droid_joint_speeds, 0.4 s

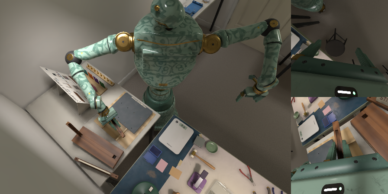R joints 51 77 -76 112 -100 31 -17, 434 -294 131, 42 51 -75, 59 -78 -20, 19. L joints 44 111 -63 118 116 -75 31, 267 526 216, 0 0 -100, 0 100 0, 110. Torso joints 379. Base. Camera 805 -100 1156, -50 -2 -87, -3 100 0

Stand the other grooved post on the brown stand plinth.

[0.04, -0.10, 0.07, -0.12, 0.00, 0.18, 0.63, 1.00, 0.00, 0.00, 0.00, 0.00, 0.00, 0.00, 0.00, 0.00, 0.000, 0.000, 0.000, 0.000]
